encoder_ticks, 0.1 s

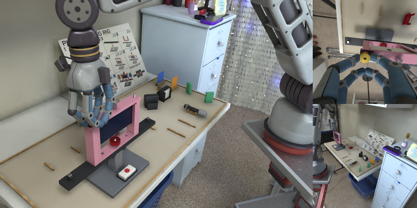R joints 1 37 74 4 74 132, 910 11 1071, -8 7 -99, -69 -72 0, 18, tips 18 -17 146, 18 18 147, -18 6 143, -18 -6 143. Torso joints 420. Base. Camera 940 519 1429, -28 -80 -52, -96 28 7
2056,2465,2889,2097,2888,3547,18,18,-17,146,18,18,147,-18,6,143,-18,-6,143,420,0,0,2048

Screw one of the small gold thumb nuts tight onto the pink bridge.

2058,2459,2899,2118,2853,3889,4,18,-4,141,18,0,140,-18,1,140,-18,-1,140,420,0,0,2048
